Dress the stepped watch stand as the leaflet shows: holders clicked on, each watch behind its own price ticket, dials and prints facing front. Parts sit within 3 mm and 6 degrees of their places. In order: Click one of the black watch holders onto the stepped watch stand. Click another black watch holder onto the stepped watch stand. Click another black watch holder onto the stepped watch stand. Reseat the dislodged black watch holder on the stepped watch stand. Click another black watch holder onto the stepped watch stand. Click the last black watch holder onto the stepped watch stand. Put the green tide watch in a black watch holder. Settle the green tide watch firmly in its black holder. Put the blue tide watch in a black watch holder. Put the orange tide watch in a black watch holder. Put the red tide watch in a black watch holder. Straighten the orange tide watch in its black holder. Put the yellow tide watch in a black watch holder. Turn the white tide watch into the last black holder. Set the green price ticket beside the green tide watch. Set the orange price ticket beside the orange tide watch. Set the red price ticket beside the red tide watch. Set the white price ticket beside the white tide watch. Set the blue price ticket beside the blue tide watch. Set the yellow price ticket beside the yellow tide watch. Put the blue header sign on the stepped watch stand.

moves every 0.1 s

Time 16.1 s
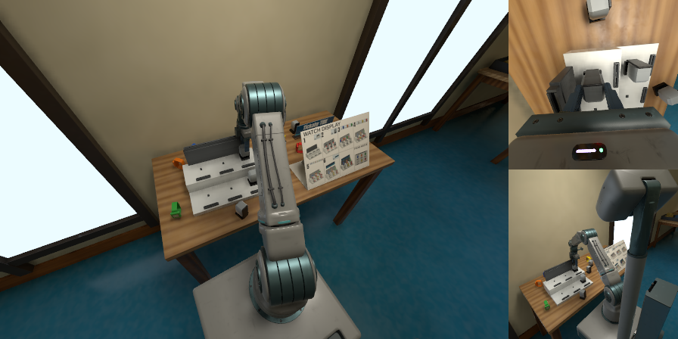C548 R484661427497600498539500408041e502561351

R500506501
R499510500
R500511500
R500514500
R500517500
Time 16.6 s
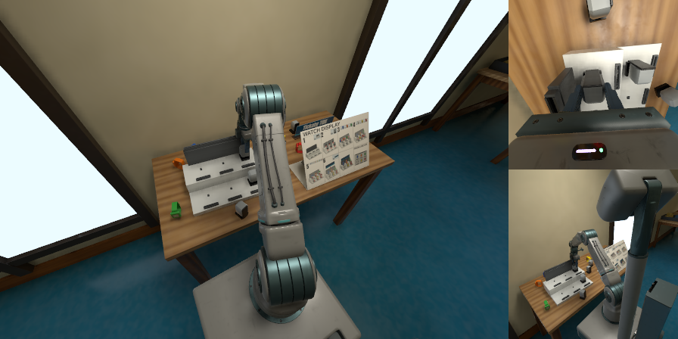C548 R484664427496600499539500408041e502563353

R499515500
R500514499
hold
hold
R500505499
R500498499
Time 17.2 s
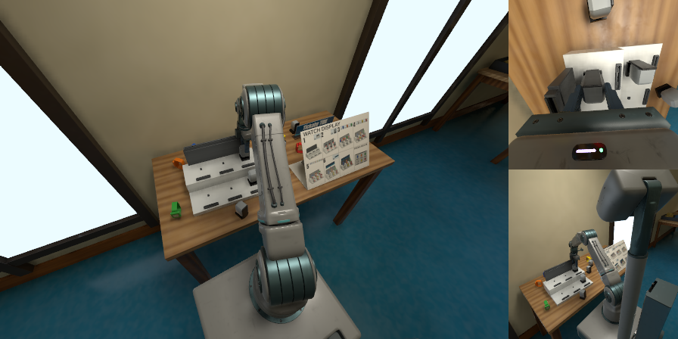C548 R484664427497600499539500408041e502563353

R500497499
hold
hold
R500497499499500500510
hold
hold
